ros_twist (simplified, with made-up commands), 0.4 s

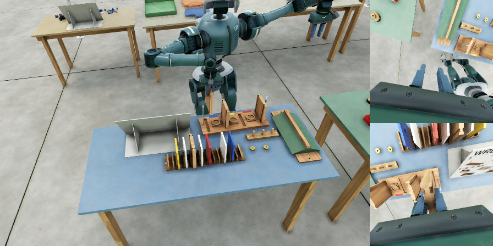R 361 -263 324, 1 0 -100, -29 -96 -1, 18. L 431 380 529, 0 0 -100, -30 -95 0, 30. Base. Camera 1333 -864 1203, -66 29 -69, 45 89 -5

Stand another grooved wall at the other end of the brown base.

right_twist: {linear: {x: -0.080, y: 0.024, z: -0.189}, angular: {x: -0.01, y: 0.00, z: -0.06}}
right_gripper: {position: 0.000}
left_twist: {linear: {x: 0.000, y: 0.000, z: 0.000}, angular: {x: 0.00, y: 0.00, z: 0.00}}
left_gripper: {position: 0.030}
cmd_vel: {linear: {x: 0.000, y: 0.000}, angular: {z: 0.000}}
